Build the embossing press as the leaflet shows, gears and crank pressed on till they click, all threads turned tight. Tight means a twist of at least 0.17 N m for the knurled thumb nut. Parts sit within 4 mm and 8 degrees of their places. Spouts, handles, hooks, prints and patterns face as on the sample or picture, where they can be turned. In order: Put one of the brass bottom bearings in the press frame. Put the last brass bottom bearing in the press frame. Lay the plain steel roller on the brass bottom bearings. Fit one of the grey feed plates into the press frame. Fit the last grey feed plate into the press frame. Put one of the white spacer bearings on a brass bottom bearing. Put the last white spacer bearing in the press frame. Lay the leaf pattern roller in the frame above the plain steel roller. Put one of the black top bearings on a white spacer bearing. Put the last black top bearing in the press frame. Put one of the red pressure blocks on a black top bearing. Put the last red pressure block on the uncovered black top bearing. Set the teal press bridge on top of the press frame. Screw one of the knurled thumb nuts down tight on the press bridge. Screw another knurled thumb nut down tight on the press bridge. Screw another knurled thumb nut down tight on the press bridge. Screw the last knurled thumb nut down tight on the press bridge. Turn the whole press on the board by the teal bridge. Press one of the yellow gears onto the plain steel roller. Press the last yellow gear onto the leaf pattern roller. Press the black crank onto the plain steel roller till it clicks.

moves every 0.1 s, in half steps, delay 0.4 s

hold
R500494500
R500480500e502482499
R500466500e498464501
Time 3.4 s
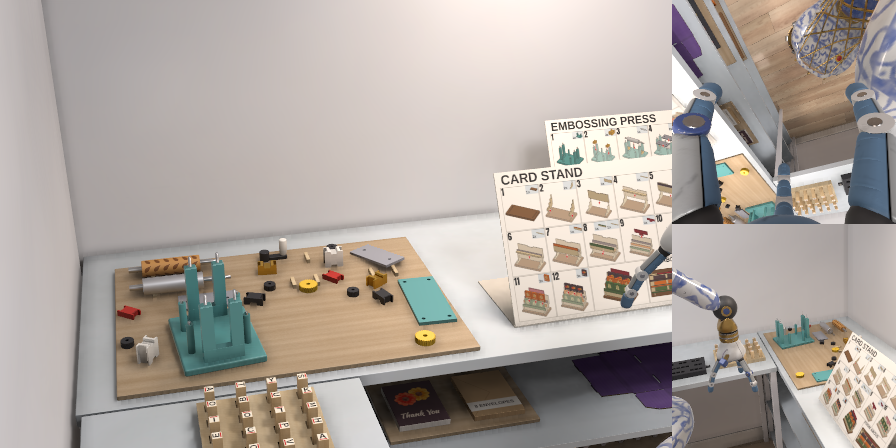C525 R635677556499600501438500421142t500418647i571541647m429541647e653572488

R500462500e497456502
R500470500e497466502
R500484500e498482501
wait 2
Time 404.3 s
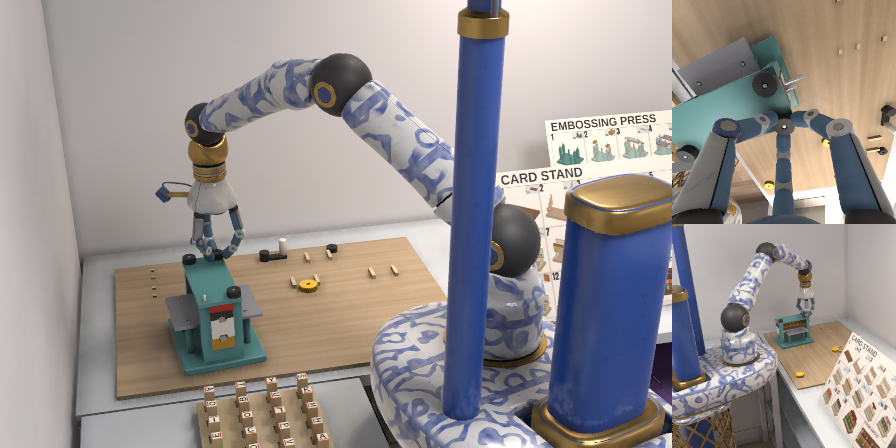C525 R445693632499600499562501578019t500483646i515509646m484509646e506599588

R500498500502610499500i485491491
R500498500502590499500
R502500499502570499500e480510475
R502500499500552500500e468522457
R500498500500528500500
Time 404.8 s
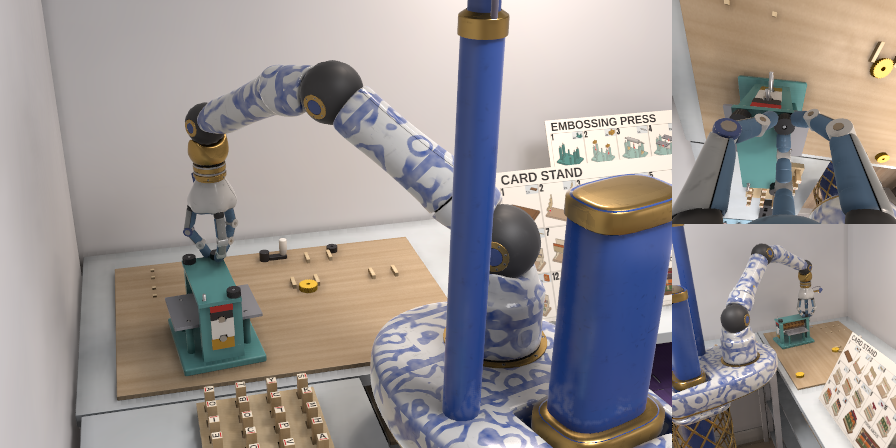C525 R445693633499600499598501480019t500484646i515509646m484509646e502601582

hold
hold
R500498500500494500500t500512494i486492492m514491492
R500498500500486500500t500506498i494496497m506496497
R500498500500464500500t500499500i500499500m500501500e500500500
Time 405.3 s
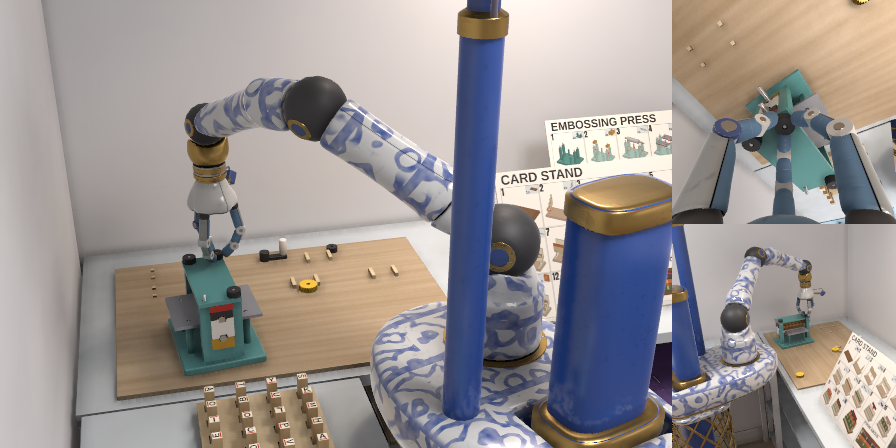C525 R445693633499600500570500428019t500484646i516509646m485509646e496604575

R500498500500440500500i501500500m499501500
R502500499500414500500t500498500i502500500m499501500
R502500499500394500500t500498500i502500500m499501500
R500500500500386500500t500497500i502501500m498501500
R500498500500384500500
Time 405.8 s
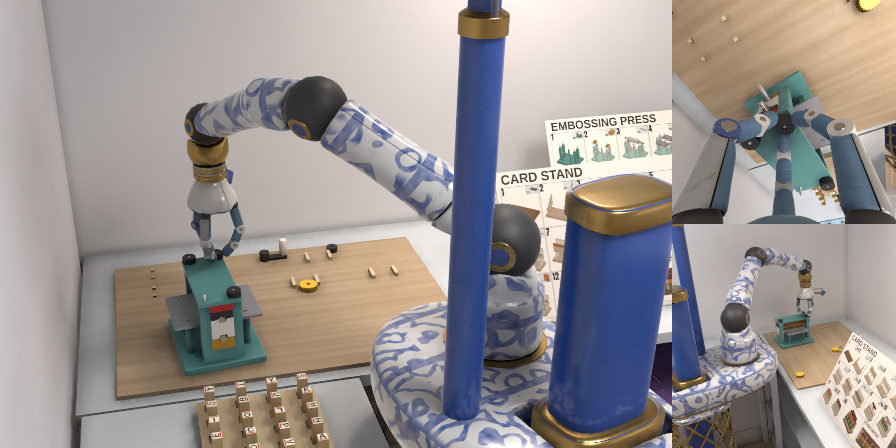C525 R445693633499600500579500438021t500483647i516510646m483509647e496604575

R500498500498384501500t500498500m499501500
R500500500498384501500
R500500500500384500500t500499500
R502500499500384500500
R502498499500386500500
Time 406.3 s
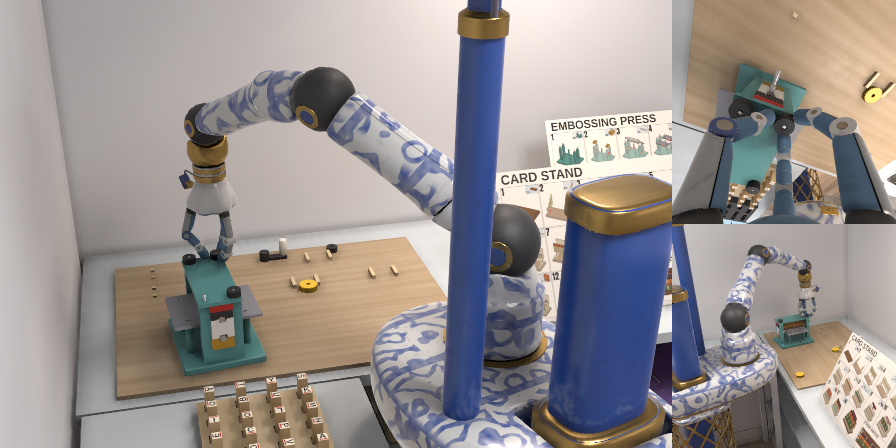C525 R445693632500600500595500530027t500479647i519511646m481511647e500602579

R501498502500386500500
R500500500497384499500
R500500500497384499500
R500500500500386500500
R500500500500384500500
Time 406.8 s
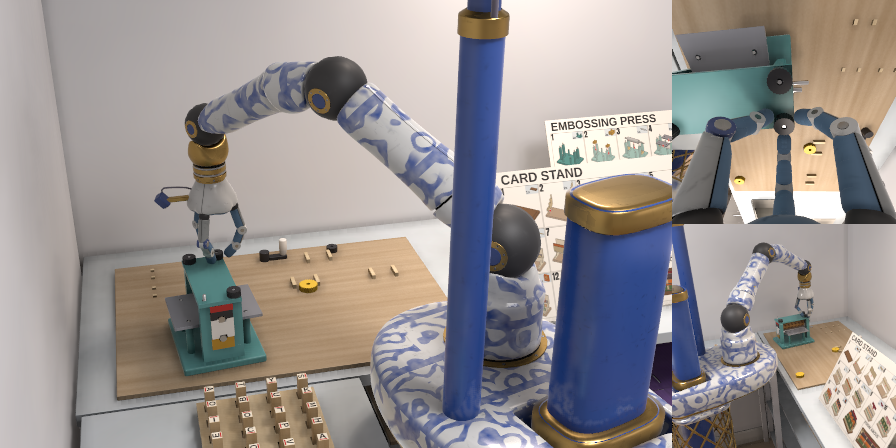C525 R445693632499600500517500599028t500478647i519511646m481511647e504599585

R500500500500384500500
R501500502498384501500
R500498500497384499500
R500500500499386498500
R500500500500386500500
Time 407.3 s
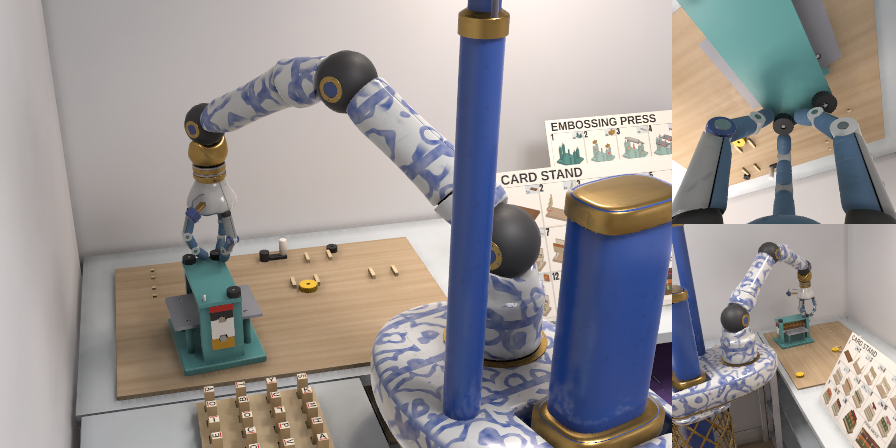C525 R445693632500600500420500560028t500478647i519511646m481511647e508599591

R502500499500384500500
R502500499500384500500
R500500500498386501500
R500498500498386501500
R500500500500384500500
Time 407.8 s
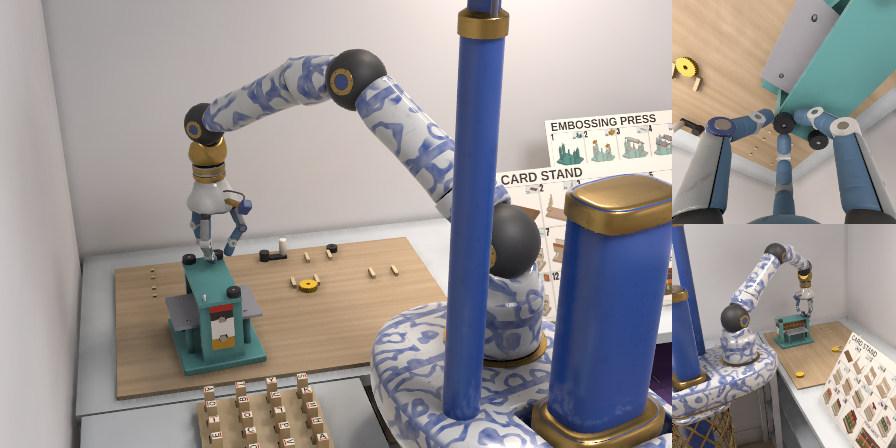C525 R445693632500600500410499456028t500478647i519511646m481511647e512600598

R500500500500384500500
R500500500500384500500
R501500502500386500500
R500500500498388501500
R500498500498408501500
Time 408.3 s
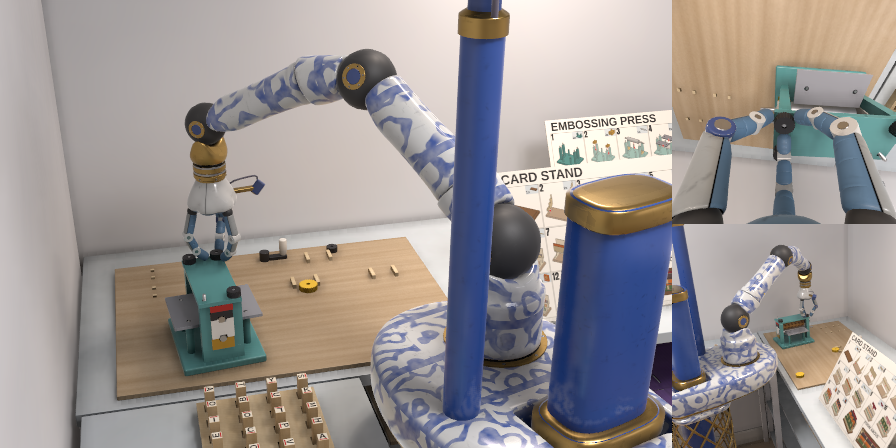C525 R445693632500600499499499400028t500478647i519511646m481511647e516602604

R502500499500430500500
R501500497500448500500e513520525
R500500500500472500500
hold
hold
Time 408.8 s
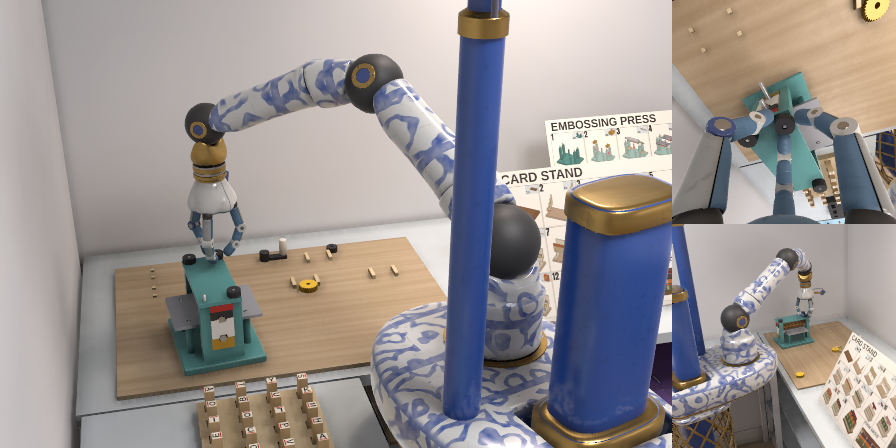C525 R445693632499600499585500447028t500478647i519511646m481511647e519605609

hold
hold
R500498500500504500500t500505500i496498500m504497500
R500498500500506500500t500506500
R500500500500510500500t500506500i496498500m505497500
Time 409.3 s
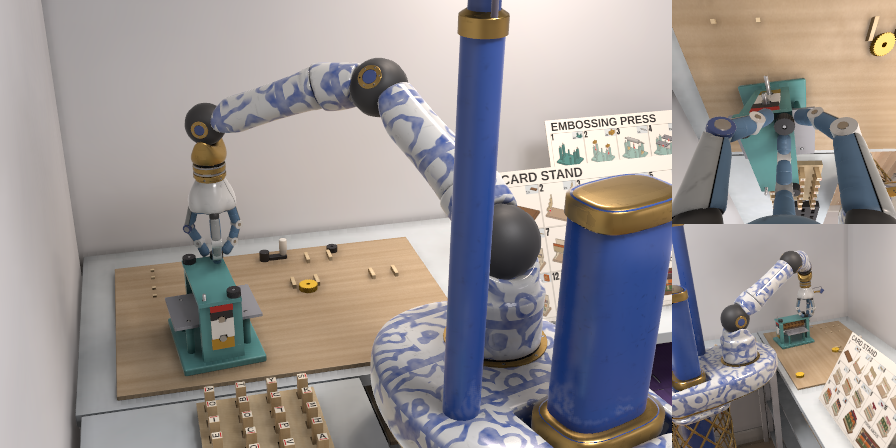C525 R445693632500600499595500469028t500478647i519511646m481511647e521608612

R500500500500518500500t500501500i499499500m501499500
R500500500500536500500t500505497i493496496m507496496
R503500501500558500500t500510495i486493493m513492493
R502500499500582500500t500513493i482491490m517490490
R500498500502598499500m516490491
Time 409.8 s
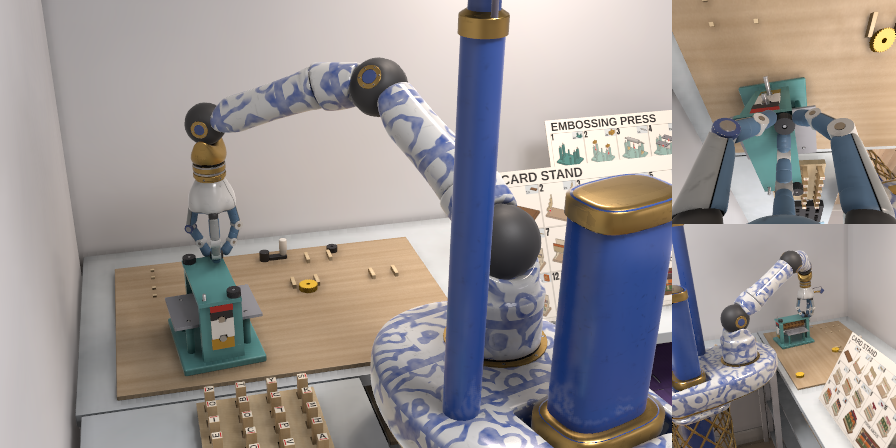C525 R445692632499600499594500465022t500482647i517510647m483510647e521607612

R500498500502606499500i484493492m515490491
R500498500500608500500
R500498500500608500500
R500498500500608500500
R500498500502610499500
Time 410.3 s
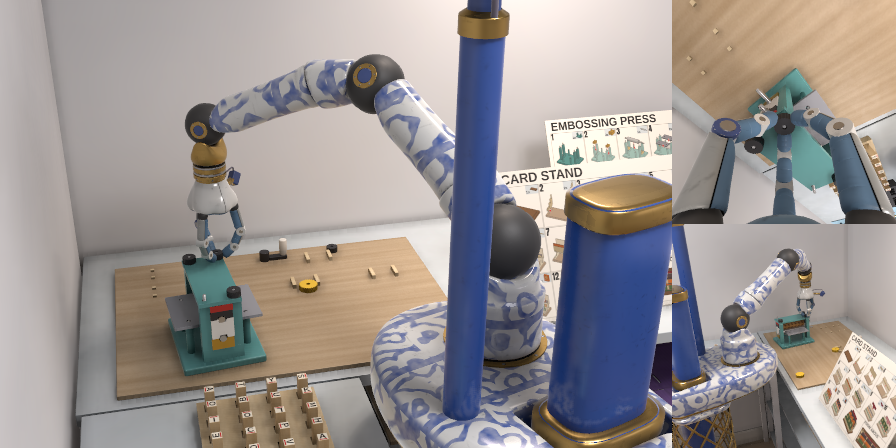C525 R445693632500600499556500417019t500483646i516508646m485509646e519605609

R500498500502608499500
R499498498500608500500i483494491m514489491
R499498498500608500500
R500498500502608499500
R500498500502608499500
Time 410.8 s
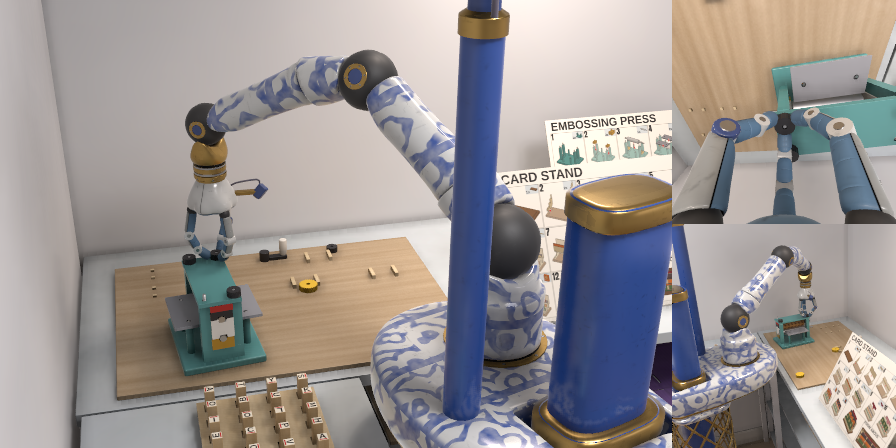C525 R445693632500600499457499410019t500483646i516508646m485509646e516602603

R500498500501608502500
R500498500501608502500
R500496500500608500500
R498496501500608500500
R498498501502608499500
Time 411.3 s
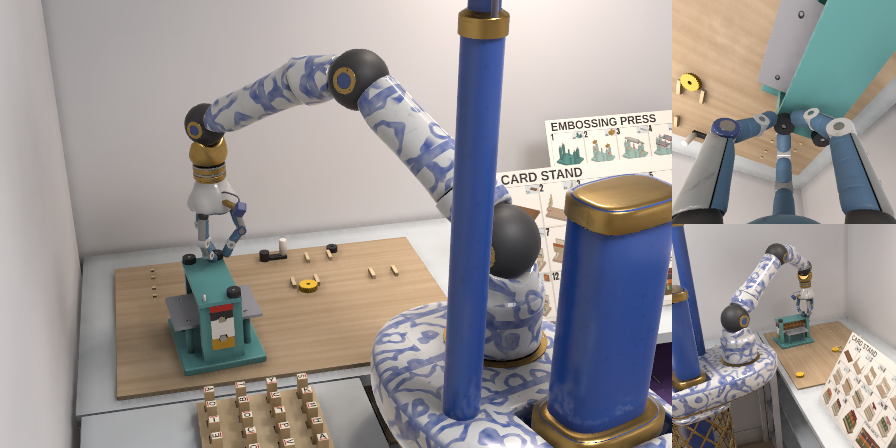C525 R445693632500600499400500490019t500483646i516508646m485508646e512600598

R500498500502608499500
R500498500500608500500
R500496500500608500500
R500496500502608499500
R500498500503608501500
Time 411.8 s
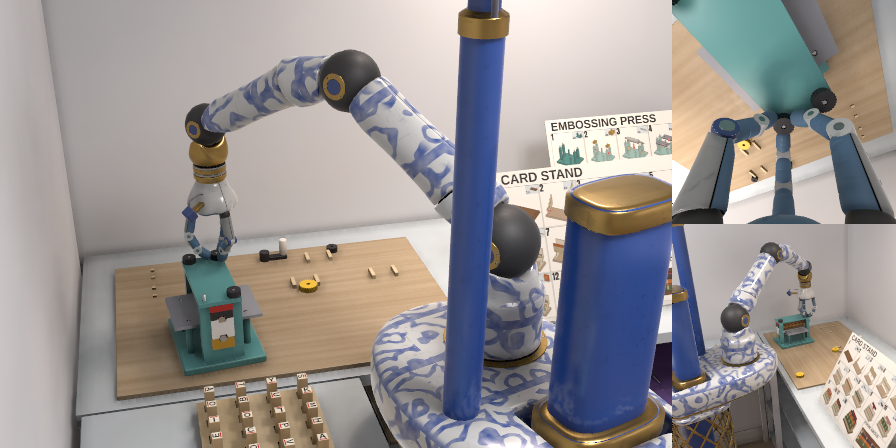C525 R445693632500600500441500580019t500483646i515508646m485508646e509599592

R500496500501608502500
R500496500500606500500
R500496500502594499500
R500496500502578499500
R500496500500546500500i485493492m516491491
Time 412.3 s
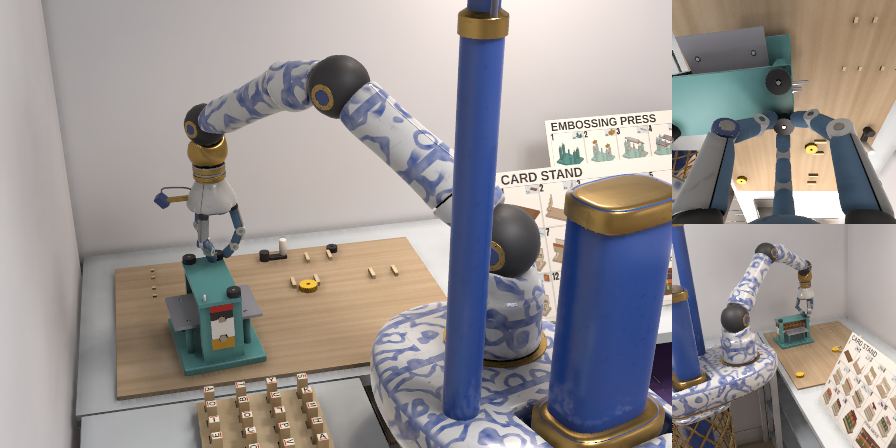C525 R445693632500600500538500592019t500483646i515509646m484508646e505599586

hold
hold
hold
hold
hold
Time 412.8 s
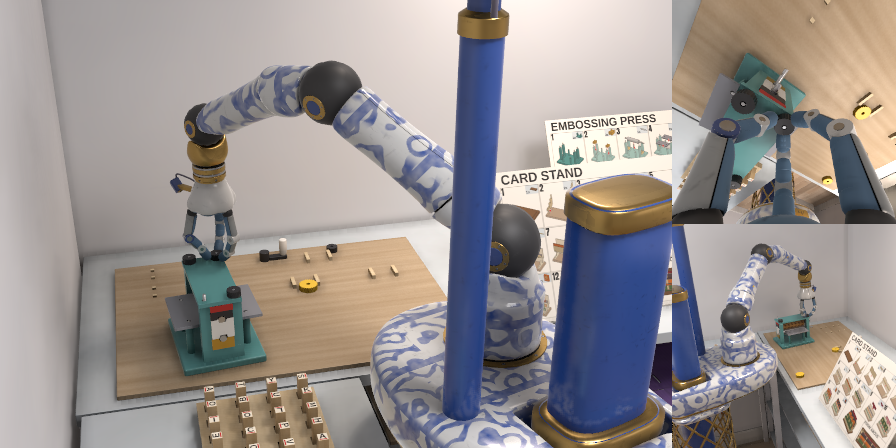C525 R445693632500600500592500539019t500483646i515509646m484508646e502601582

R500496500500540500500t500515493i481490490m520488488
R500496500500574500500t500524486i471484479m530482477
R500496500500554500500t500529481i466481472m535479470
Rm535479470
Rt500528482
Ri466481472
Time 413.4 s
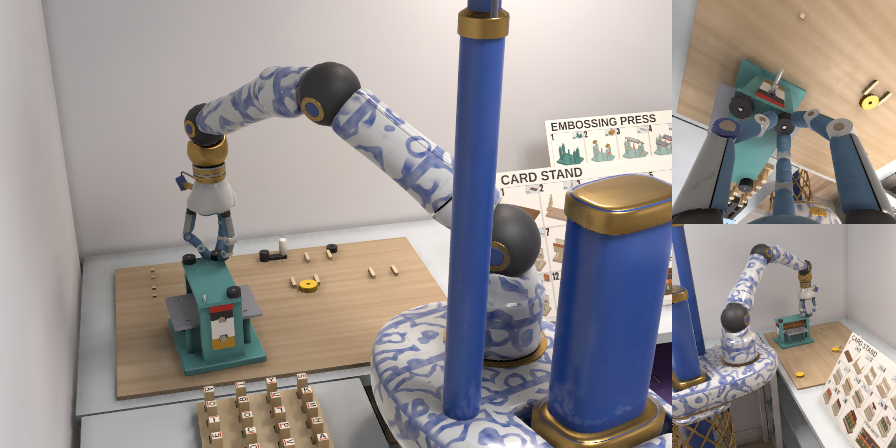C525 R445693632500600499598500520019t500484646i515509646m484509646e502601582

hold
hold
R503494501
R503492501
hold
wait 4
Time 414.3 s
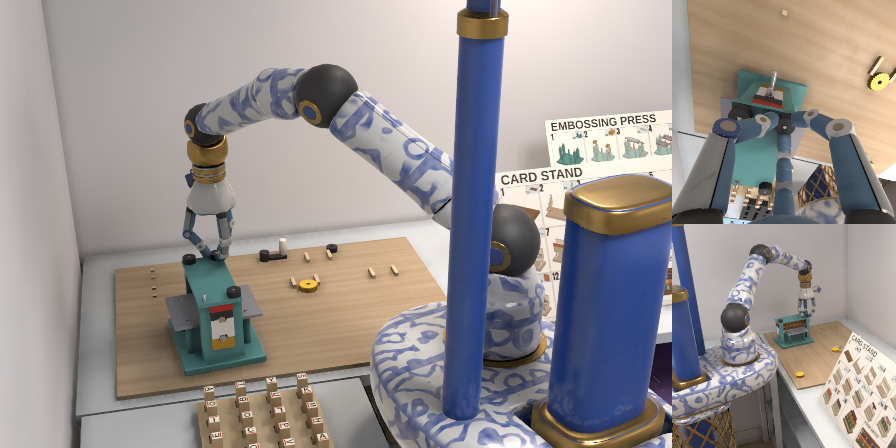C525 R445693632500600499600500504017t500485645i515509646m485509646e501601581

R502492499503542501500
R502492499503574501500
R502492499500554500500
Ri465482471
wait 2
R502492499500496500500t500515492i480490488m520487487
R502492499500488500500t500499500i500499500m501500500
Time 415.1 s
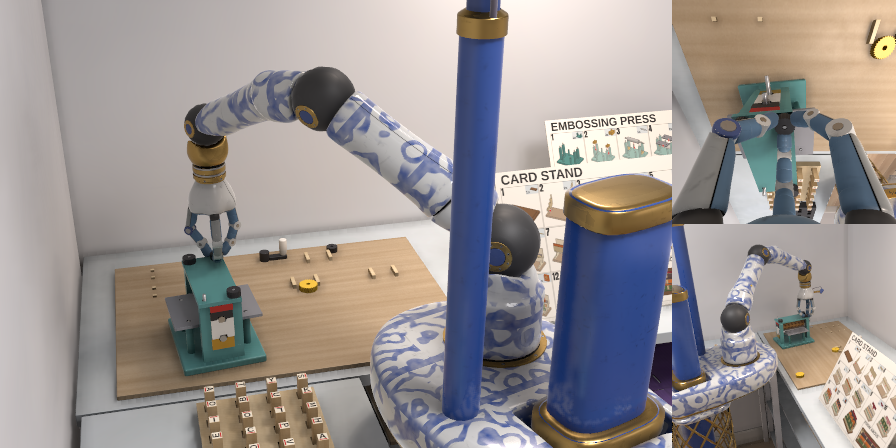C525 R445693633500600500595500470017t500485645i515508646m485509646e499602579

R502492499500470500500i501500500m499500500
R500494500500448500500t500499500i501500500m499501500
R501496502500426500500t500499499i501500499m499501499
R502500499498410501500t500499499i501501499
R502502499498404501500t500499499m500501499
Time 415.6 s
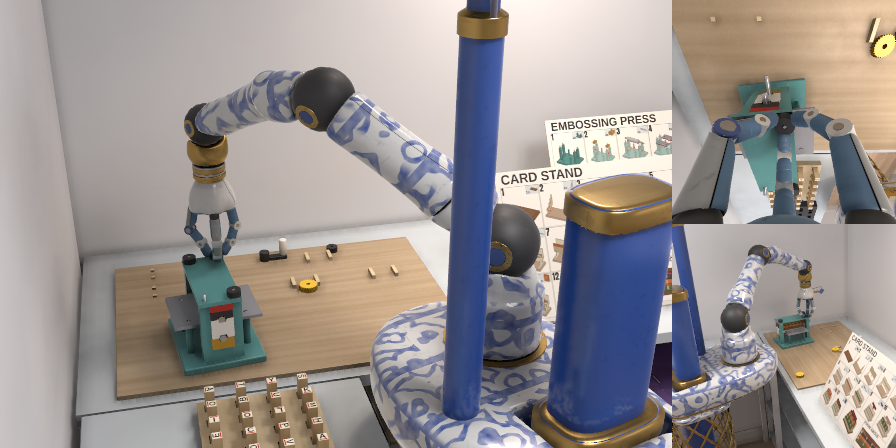C525 R445693633500600500596500473019t500483646i515509646m484509646e500602579

R500500500500402500500t500499500
R500500500500402500500
R502500499500402500500
R502500499500402500500t500499500
R500498500498402501500t500499501i501500501
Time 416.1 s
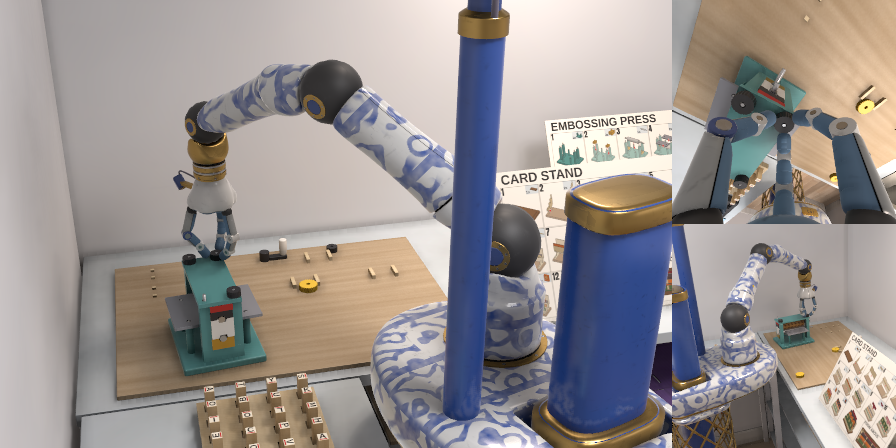C525 R445692632499600500590501543024t500481645i518510646m482510646e502600582

R500498500497402499500m499500501
R500500500499404498500t500499501
R500500500500414500500t500499500
R501500502500430500500t500499500
R501500502500460500500t500499500
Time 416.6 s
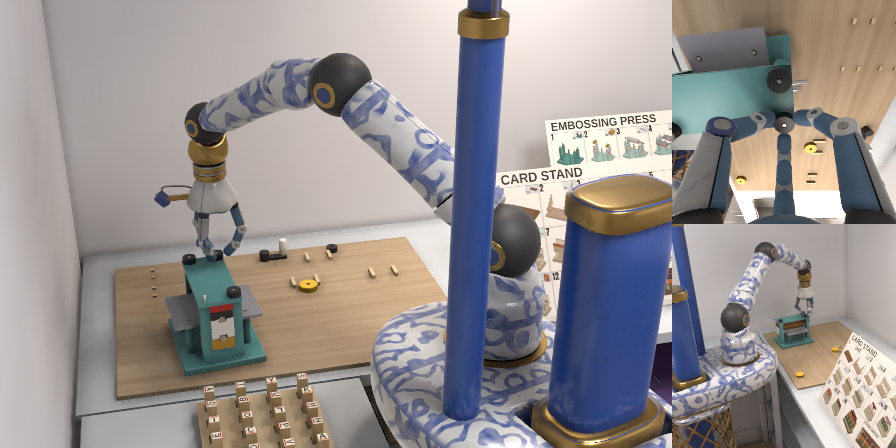C525 R445692632499600500519500598026t500480646i518511646m482511646e506599587

Ri500501500
hold
hold
hold
hold
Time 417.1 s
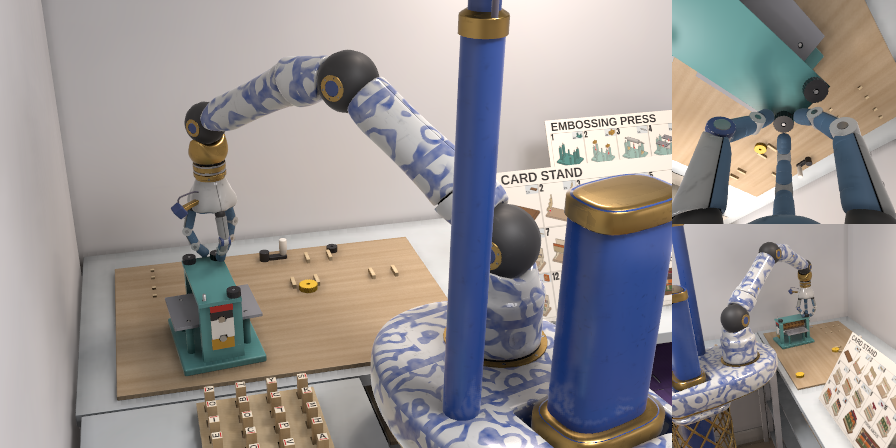C525 R445692632500600500452500588028t500478646i519511647m481511647e509599591

R500502500
hold
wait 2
R500500500500502500500t500505500i496497500m505497500
R500500500500504500500
R502500499500510500500t500505500i496497500m505497500
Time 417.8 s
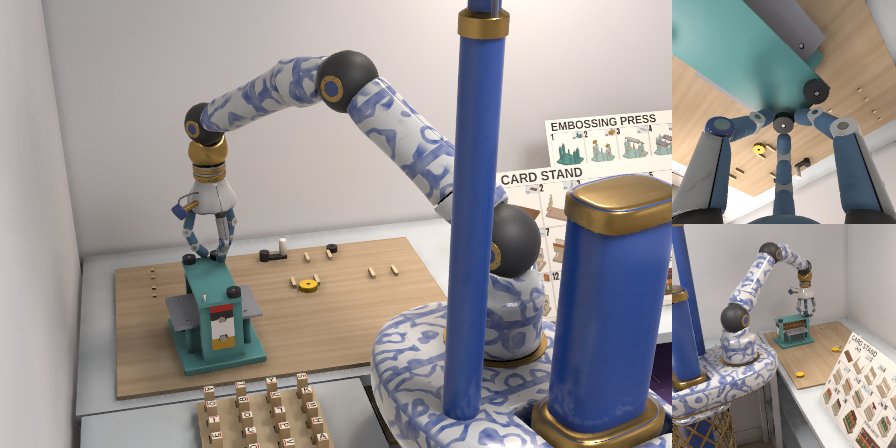C525 R445692632500600500451500587028t500478646i519512647m481511647e508599591

R500500500500514500500t500499500i495497500m501499500
R499500498500518500500t500512494i485492492m515491491
R500500500500520500500t500523487i472484480m528483479
R502500499500522500500t500525486i471484478m531481477
R502498499500522500500t500522488i475486481m526482480
R502498499500514500500t500523487i473485480m526479479
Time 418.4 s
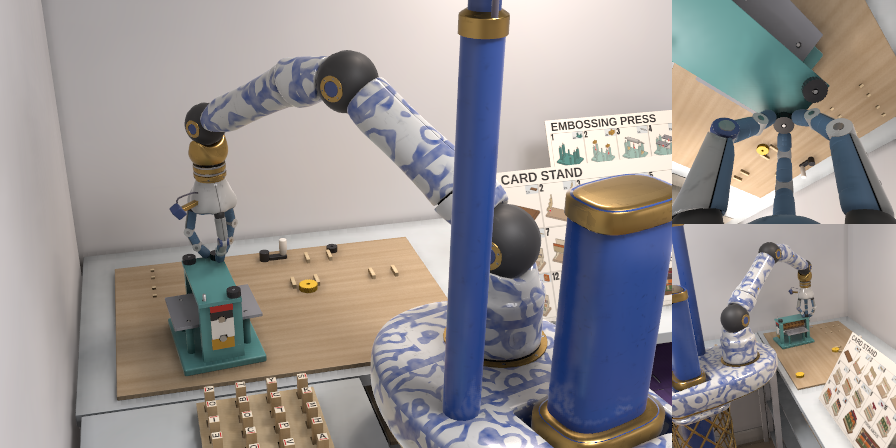C525 R445692632500600500458500591022t500480647i516509647m484510648e508599591

Rt500525485i469484476m528477476
Rt500528483i466483473m531475472
Rt500529482i465482471m532474470
R500496500500504500500
R499496498500524500500m531473470
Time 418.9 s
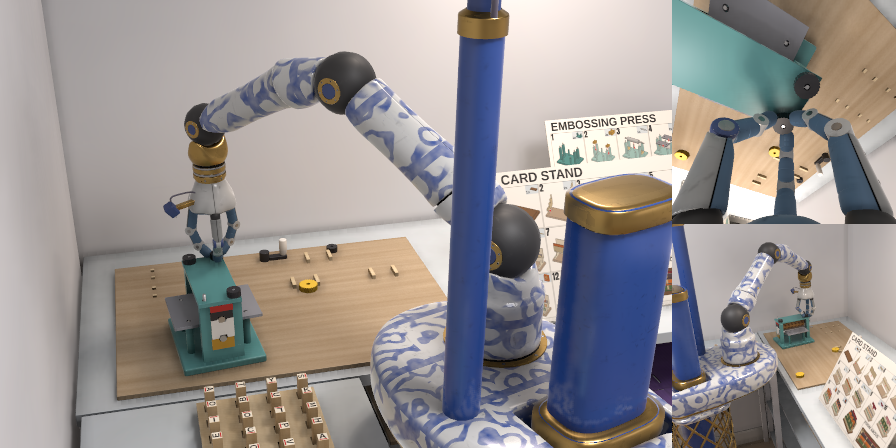C525 R445693632500600500474500597018t500482646i515507646m487511646e507599590

R501498497500542500500
R501498497500532500500t500527483i467484474m528474473
Rt500528483i466484473m529473472
Rt500529482i465483471m530472470
hold
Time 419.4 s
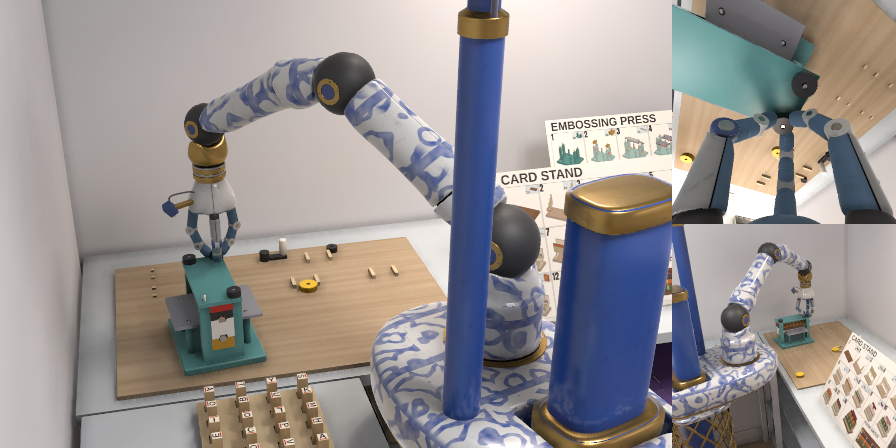C525 R445693632500600500482500598017t500482646i514507646m488511646e507599590

R499496498500504500500m530471470
R499496498500524500500
R501498497501542502500
R501496497501532502500
R499496498500514500500i464485471m530471470
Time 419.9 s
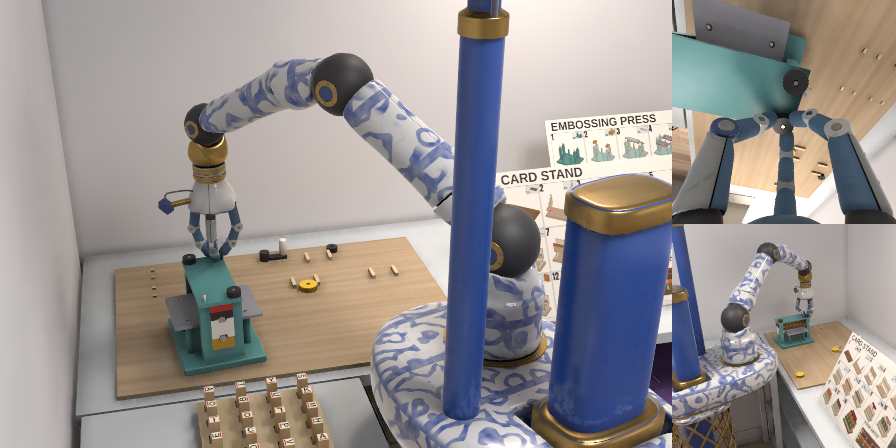C525 R445693632500600500496500600017t500483646i514507646m488511646e507599589

hold
hold
R499498498500516500500
R499496498500528500500
R499496498500520500500i463487471m530471470
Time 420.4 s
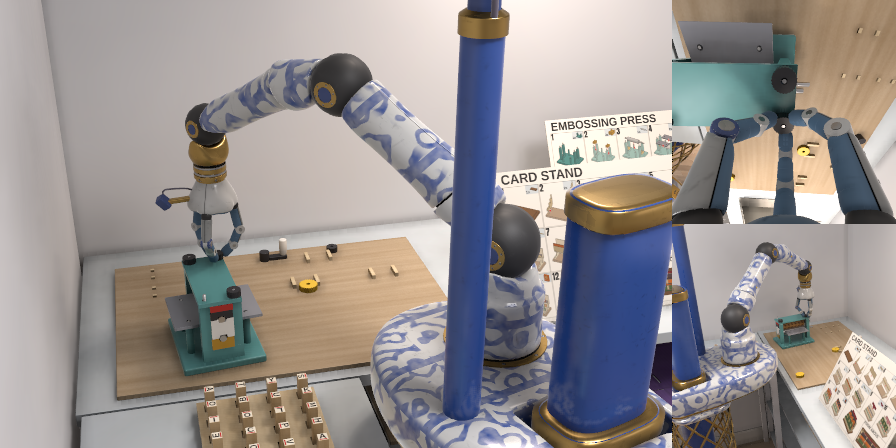C525 R445693633500600500518500598017t500483646i515506646m487510646e506599588

R499498498501508502500
hold
R499496498500502500500
Rm529470469
hold
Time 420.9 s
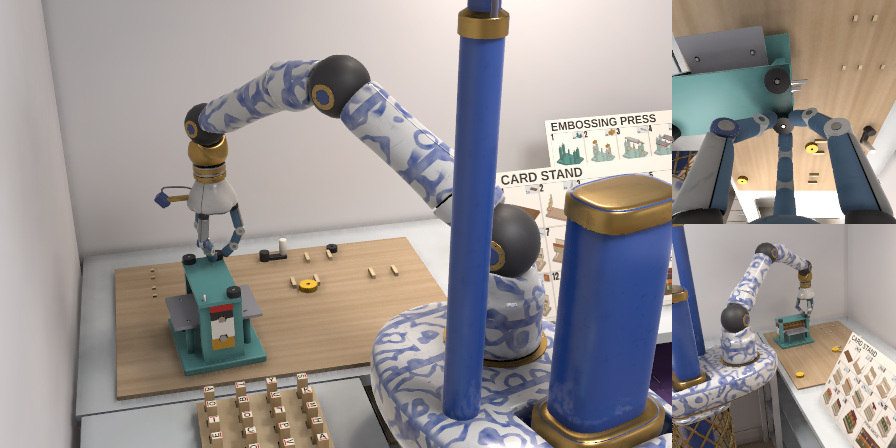C525 R445693633500600499530501595017t500483646i515506646m487510646e505600587

R499496498500504500500
R499498498500516500500
R499498498500528500500
R499496498501522502500i462488471
hold
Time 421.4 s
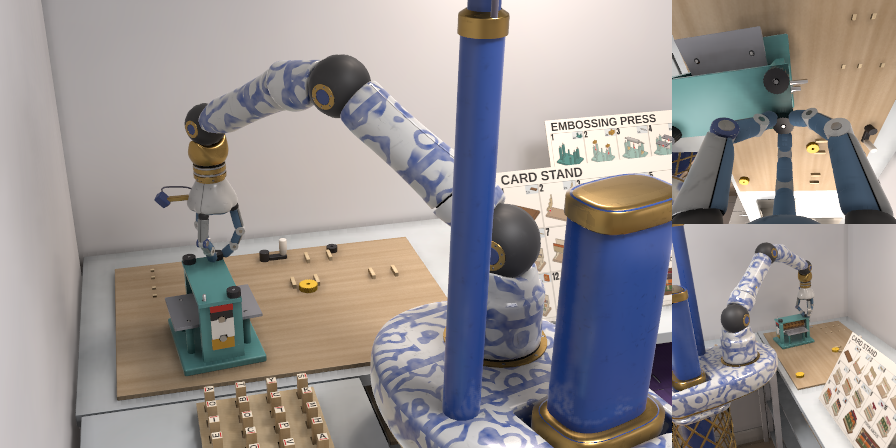C525 R445693633500600500531500595017t500483646i515507646m486509646e505599587

hold
R499498498500488500500t501523487i471487479m527478477
R499498498500476500500t500508497i488497495m509491495
R499496498500476500500t500499500i501500500m500501500
R499496498500478500500t500499500i501500500m499501500
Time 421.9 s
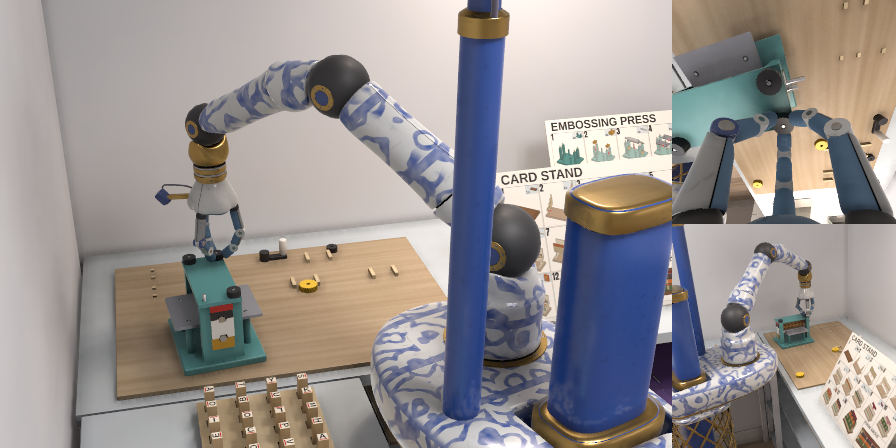C525 R445693632499600500544500590017t500483646i515507646m486508646e505599586

R500496500500482500500t500498499i501500499m499500499
R500494500500486500500t500498499i501500499m499500499
R500486500500492500500t500494500i505502499m495503499
R500476500t500494501i506504500m494503500
R500470500t500496501i505504501m495503500
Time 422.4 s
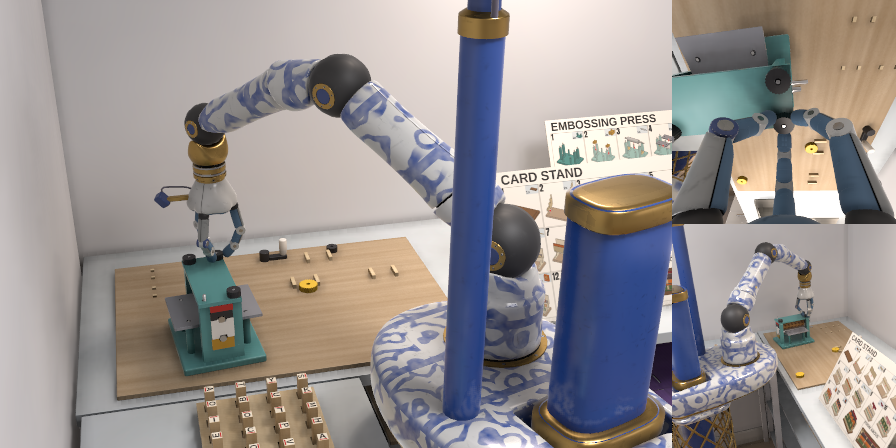C525 R445692632500600500527500596022t500481646i517509647m484510647e506599587

R500470500
R500480500
R500490500
hold
hold
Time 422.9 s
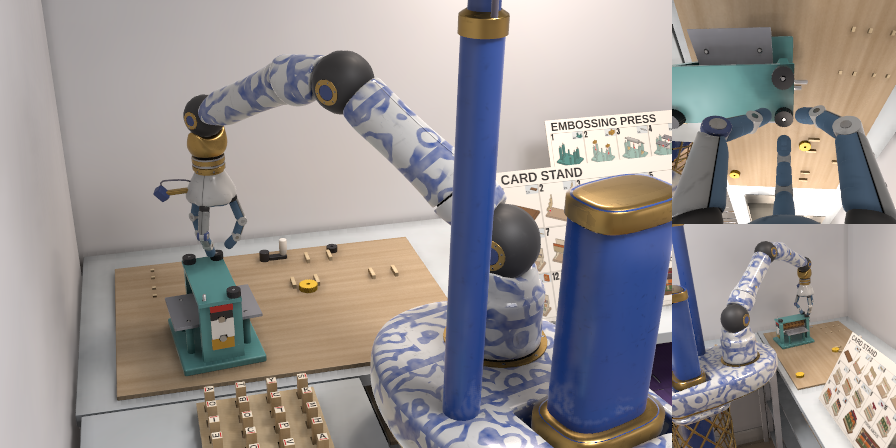C525 R445688632500600500521500598035t500475646i522512646m478513646e507598587

hold
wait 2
R510498510500496500500
R519498524500492500500
R532508543500486500500
R544520560500480500500
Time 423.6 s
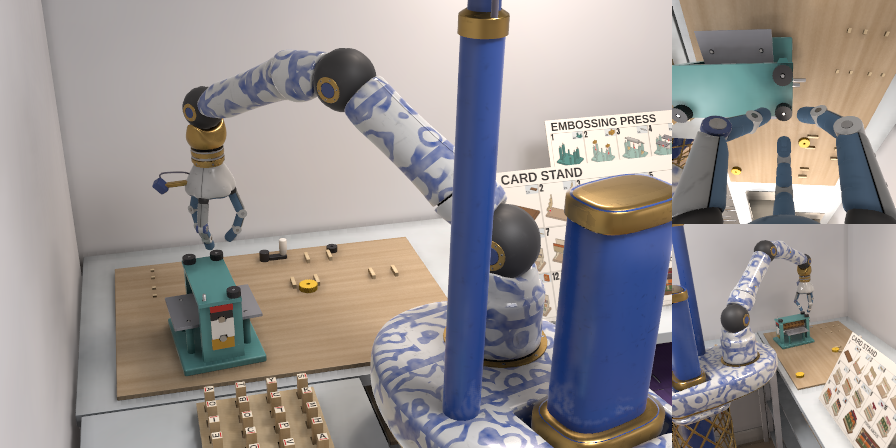C525 R445685632500600500521500598036t500474646i523513647m477513646e507597586

R554528575503476501500
R559532581503474501500
R560532583502472499500
R561532582502472499500
R561532582503472501500
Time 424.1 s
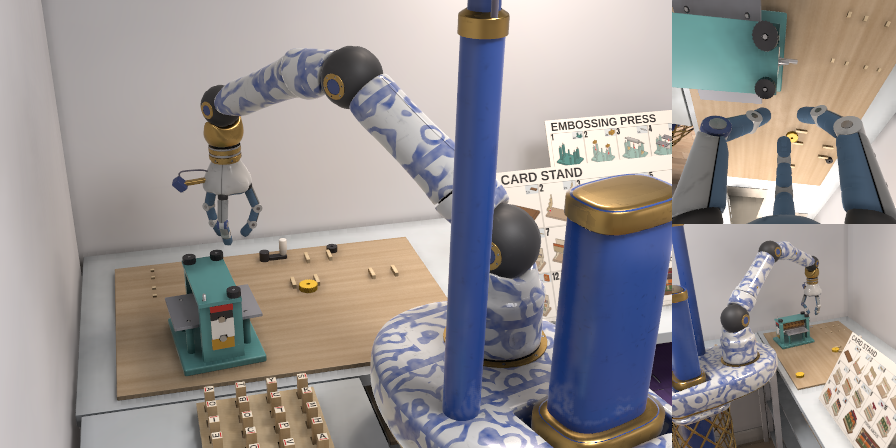C525 R453688643500600500508500600036t500474646i523513647m477513646e510597591

R561534582503472501500
R561532584504472499500
R560532583503474501500
R560532580504474502500
R561534582504472502500
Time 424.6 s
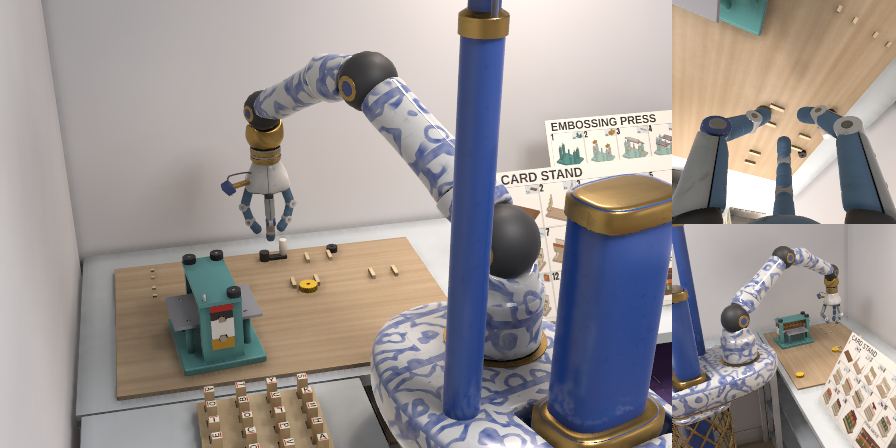C525 R469697666499600502482498598036t500474646i523513647m477513646e516603605

R561532582503472501500
R561532582503472501500
R555530576503476501500
R547528565503478501500
R530530543503486501500
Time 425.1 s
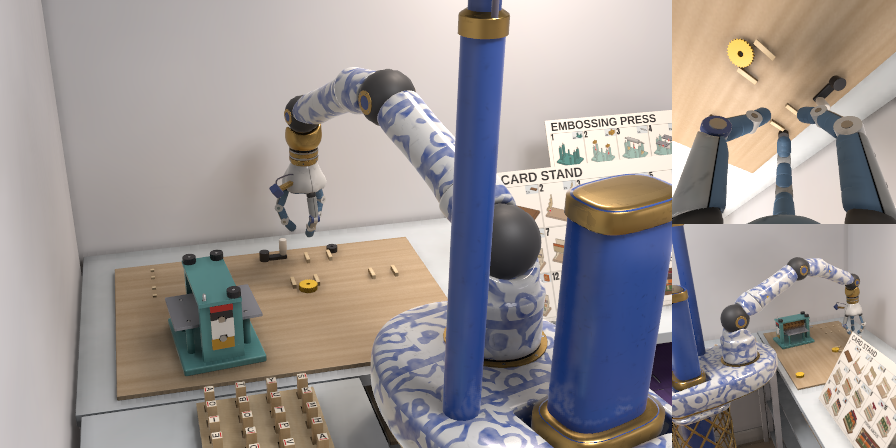C525 R486706689497600504457495590036t500474646i523513647m477513646e525614619

R515530521503494501500
R505520507
R501508502
hold
hold
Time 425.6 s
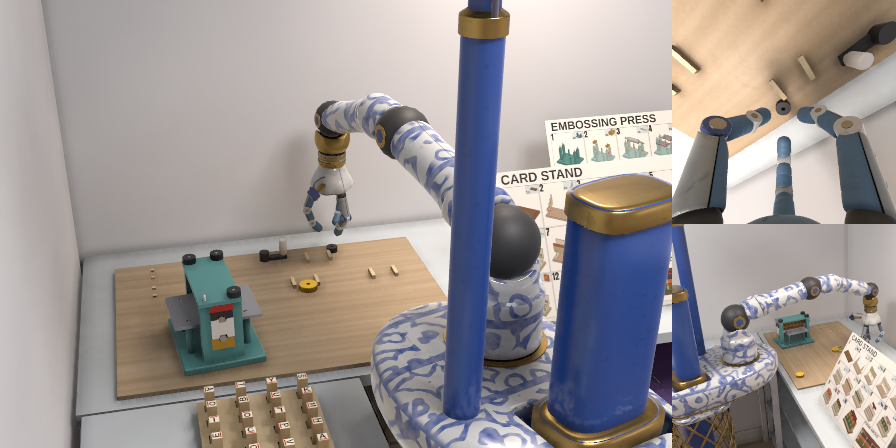C525 R498715706496600505441493580036t500474646i523513647m477513646e532634629

hold
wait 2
R500510500
R498522501
R499532503
R499534503
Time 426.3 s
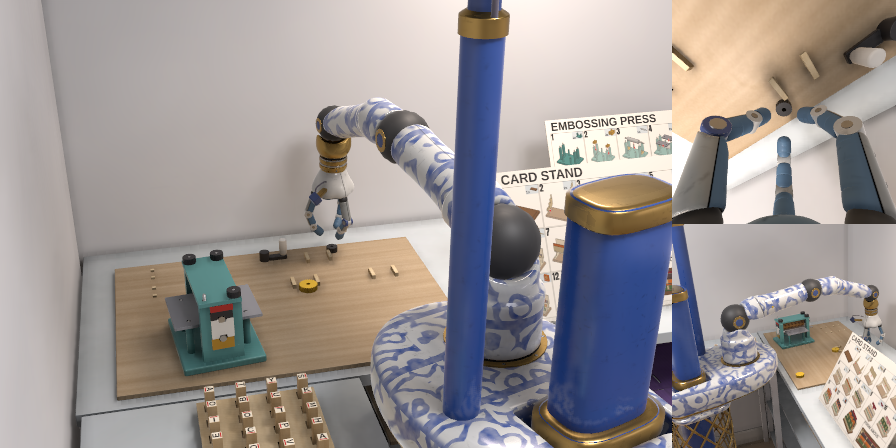C525 R498716706496600506440493580036t500474646i523513647m477513646e533636630

R498532501
R498524501503498501500
R498514501
R500504500500500500500
hold
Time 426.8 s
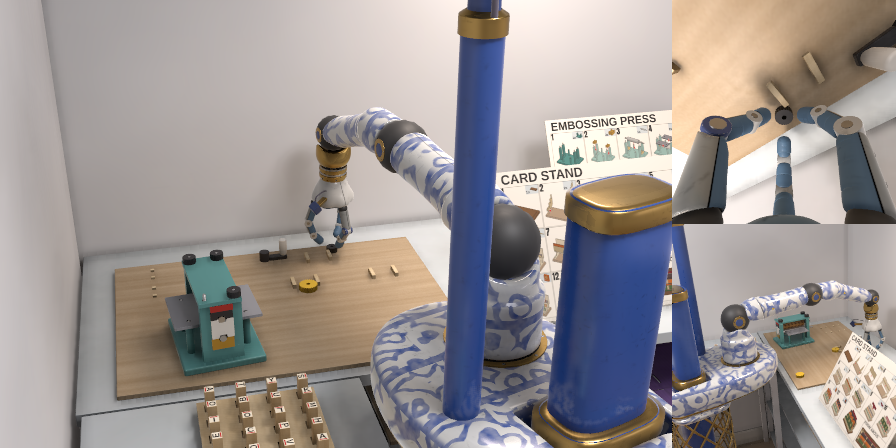C525 R498723707496600506440493580036t500474646i523513647m477513646e532641630

hold
hold
hold
hold
Rt500505500i495498500m503498500
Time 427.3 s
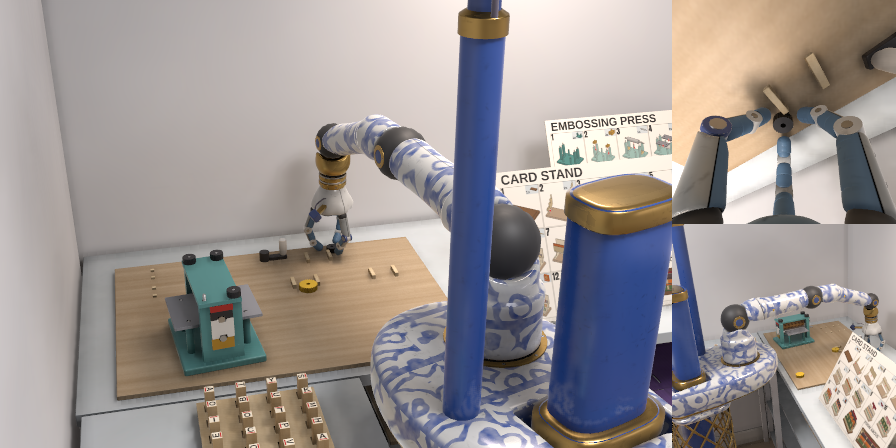C525 R498726707496600507440492580036t500474646i523513647m477513646e532644631

hold
Rt500505500i495498500m503498500
Rt500505500i495497500m504498500
Rt500505500i495497500
Rt500505500i495497500m504498500
Rt500501500i499499499m504498500
Rt500503498i495497497m503498498
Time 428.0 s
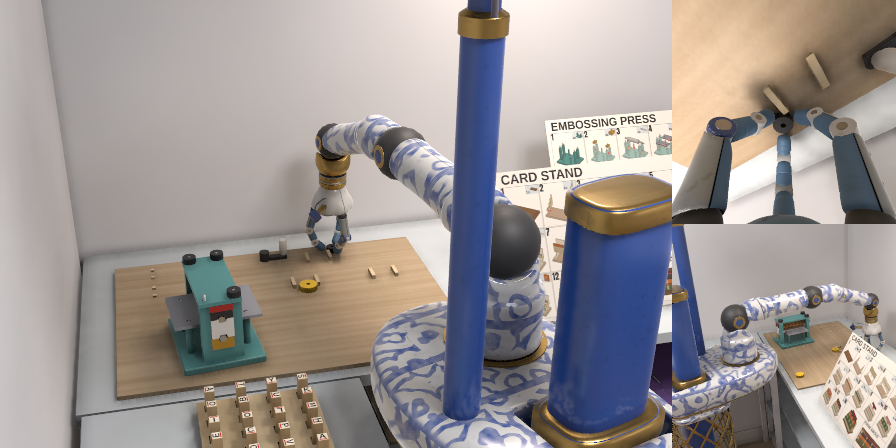C525 R498726707496600507440492580027t500480646i518511647m480512646e532644631

Rt500508496i489493494m509494495
Rt500512495i485491492m513492493
R499492498t500509496i488493494m511494495
R499476496500496500500
R493460483500484500500
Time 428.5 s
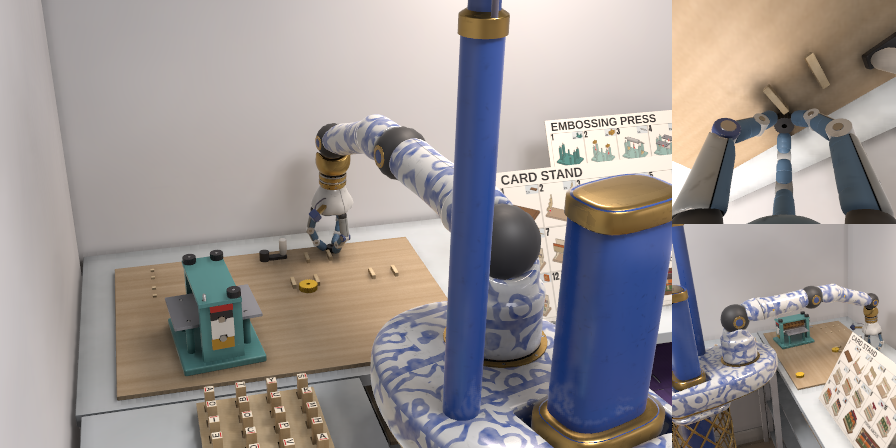C525 R498726707496600507440492580021t500483646i515509647m483510646e532643631

R484446463500466500500
R474436445500450500500t500509496i488492494m512494495
R470430436500440500500t500510495i487491493m513493494
R469426431500436500500t500511495i486490492m514492493
R469424431499436498500t500512494i485490491m515492492
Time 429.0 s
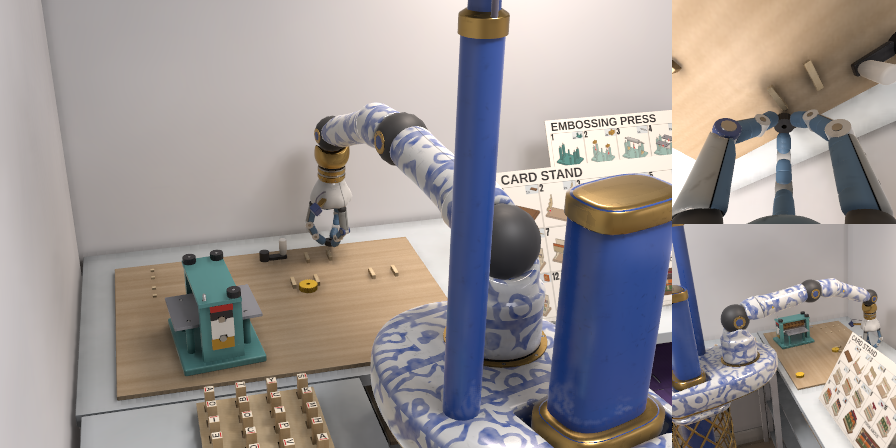C525 R497720704495600507433492574019t500484646i514509646m483510646e532637630

R468426430497434499500
R466430429497432499500t500511495m514492492
R465438425499428498500i487492493
R460448418499422498500
R459462412497418499500
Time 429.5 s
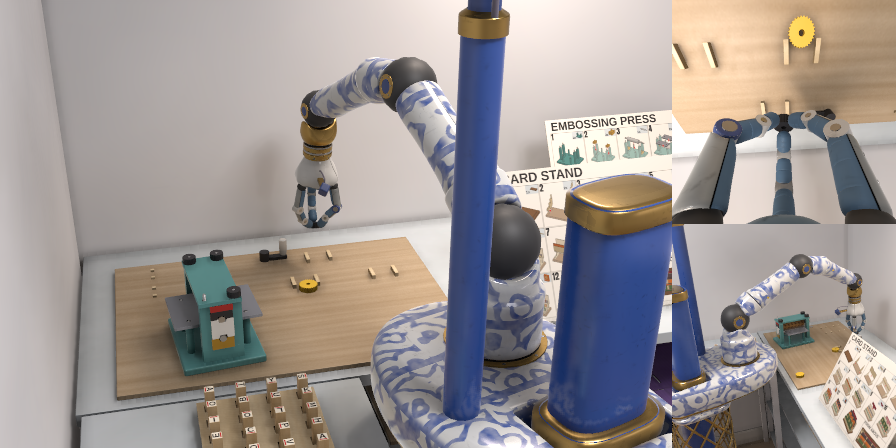C525 R488701686493600505404492525015t500485645i512507645m484509646e534610621

R456478409497414499500
R455490407499412498500i488492493m515491491
R454496405499410498500
R454500405498412501500
R455500407498412501500
